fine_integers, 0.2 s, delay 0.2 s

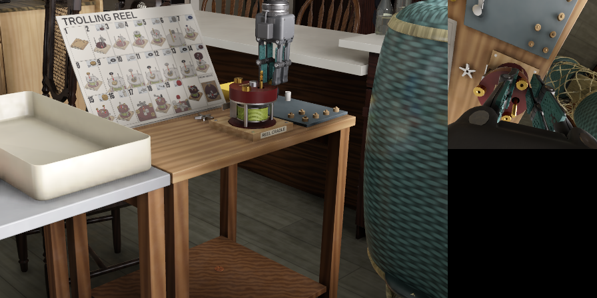R 563 -140 131, 0 0 -100, -100 -2 0, 27. Camera -363 1101 473, 62 -71 -33, -75 -66 1
56256,-14023,13104,22411,-21978,-17,2670

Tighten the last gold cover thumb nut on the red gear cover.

56194,-13949,13105,29980,-9303,29,2673
